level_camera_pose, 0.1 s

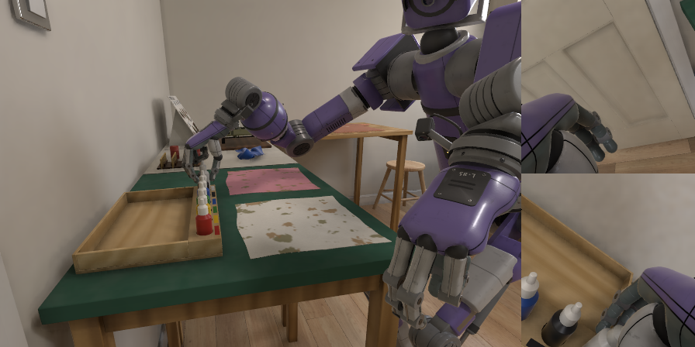R -146 192 688, -3 100 0, -99 -3 -17, 20, tips 16 28 124, 24 64 125, 6 63 125, -10 43 56. L 163 206 254, 0 100 0, 81 0 59, 43, tips 15 -18 124, 24 -76 125, 6 -76 125, -10 -41 66. Base. Camera 259, -1 26 96, 100 3 0
R463548422497600500401497483020t500500500i500500500m500500500r500500500 L541552314500600500581500559043t500500500i500500500m500500500r500500500 B500500500

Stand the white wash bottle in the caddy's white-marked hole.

R464550422498600500401498483005t501511497i499493498m500495498
